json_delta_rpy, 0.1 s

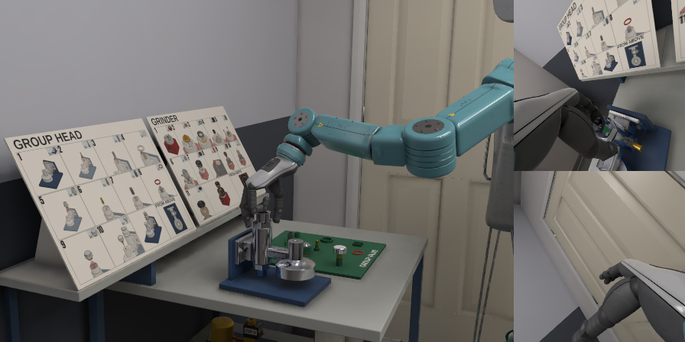R 311 -463 362, 94 33 -1, 32 -89 32, 96, tips 15 -12 123, 21 106 124, 4 106 125. L 452 598 148, 0 0 -100, -34 -94 0, 35, tips 15 -12 125, 15 -81 126, 6 -43 74. Base. Camera -304 1555 485, 62 -76 -19, -78 -63 1

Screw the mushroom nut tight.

{"left": {"position": {"x": 0.9, "y": -0.6, "z": -0.6}, "rotation": {"roll": 0.1, "pitch": 0.1, "yaw": 5.2}, "grip": 0.32, "thumb": {"thumb_x": 0.1, "thumb_y": -4.9, "thumb_z": 0.0}, "index": {"index_x": 0.0, "index_y": 5.1, "index_z": 0.0}}}
